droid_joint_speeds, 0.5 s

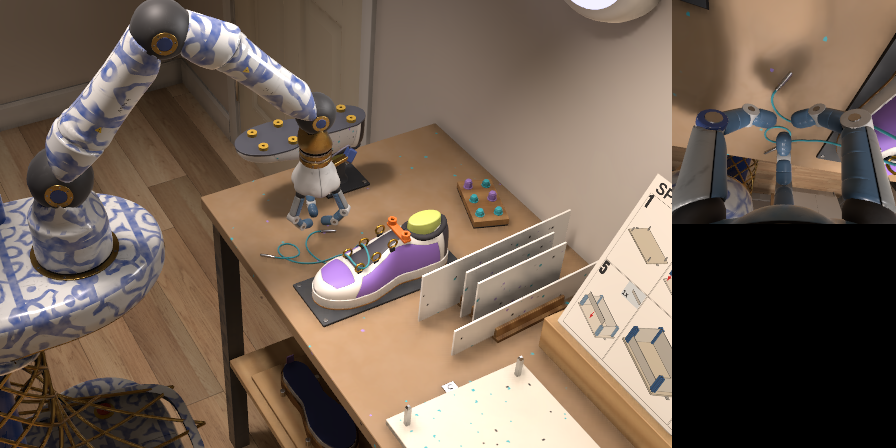R joints 17 29 7 106 -5 44 93, 502 -94 47, 1 0 -100, -19 -98 0, 20, tips 0 -18 133, 15 9 132, -16 9 132. Torso joints 466. Base. Camera -128 -1460 1313, 34 69 -65, 90 -43 2

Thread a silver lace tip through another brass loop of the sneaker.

[0.43, -0.13, 0.38, 0.29, -0.23, -0.12, -1.49, 0.86, 0.000, 0.000, 0.000, 0.000, 0.000, 0.000, 0.000, 0.000, 0.000, -0.003, 0.000, 0.000, 0.000]
